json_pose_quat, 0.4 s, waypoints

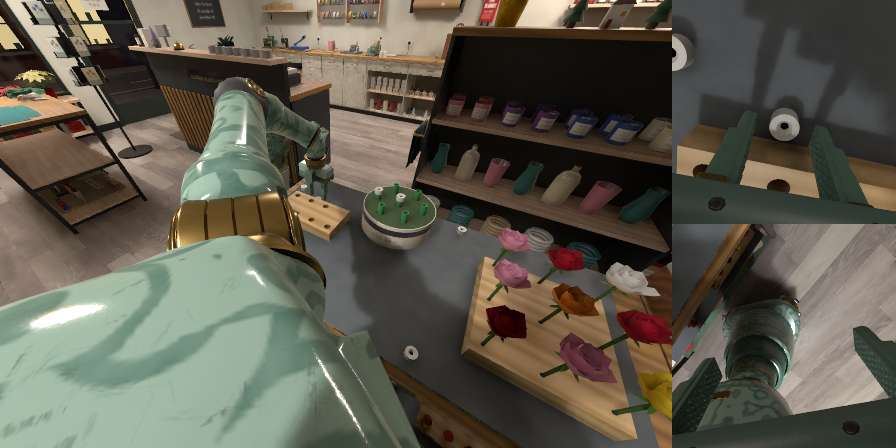R 354 -210 302, 0 0 -100, 0 -100 0, 110. L 271 731 39, 0 1 -100, 62 -78 -1, 45. Base. Head 70 43. Camera 102 79 511, 25 69 -68, 94 -34 0
{"right": {"position": [0.354, -0.210, 0.302], "rotation": [0.000, -1.000, 0.001, 0.001], "gripper": 0.110}, "left": {"position": [0.271, 0.731, 0.039], "rotation": [0.006, -0.944, -0.329, 0.000], "gripper": 0.045}, "base": [0.000, 0.000, 0.000], "head": [1.219, 0.742]}

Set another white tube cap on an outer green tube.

{"left": {"position": [0.270, 0.730, 0.023]}, "head": [1.217, 0.742]}
